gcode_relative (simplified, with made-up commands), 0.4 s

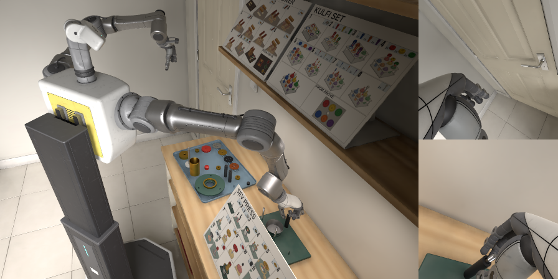R 317 -749 90, 1 -3 -100, 51 -86 3, 24, tips 15 30 134, 26 71 136, 7 71 136, -11 43 70. L 661 82 488, 0 0 -100, -94 -35 0, 104, tips 9 10 133, 25 -112 135, 6 -113 135, -11 -113 131. Base. Camera -555 -843 1083, 70 39 -59, 49 -87 1

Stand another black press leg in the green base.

T1 G91 G1 X0.5 Y0.1 Z11.1
T1 M100 (ring) 0.1 -0.3 1.1
